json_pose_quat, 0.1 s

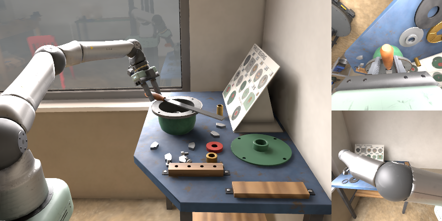R 635 -274 120, -28 -41 -87, 82 -57 0, 38. Camera -461 -428 553, 91 9 -41, 8 -100 -5
{"arm": {"position": [0.635, -0.274, 0.120], "rotation": [0.120, 0.857, 0.447, -0.225], "gripper": 0.038}}

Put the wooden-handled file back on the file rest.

{"arm": {"position": [0.634, -0.276, 0.119], "rotation": [0.031, 0.884, 0.462, -0.064]}}
